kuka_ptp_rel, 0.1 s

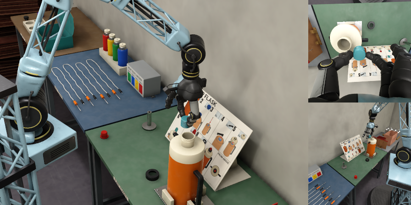R joints 32 17 -14 112 8 53 -115, 477 -387 1098, 2 3 -100, 41 91 4, 34, tips 0 -30 176, 30 96 176, 0 27 178, -30 102 174. Torso joints 517. Camera -548 -1133 1957, 63 56 -54, 67 -74 2

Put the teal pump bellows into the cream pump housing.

PTP_REL {A1 1.46, A2 -0.21, A3 -0.38, A4 0.00, A5 0.55, A6 0.24, A7 -1.66}
GRIP(19.7)
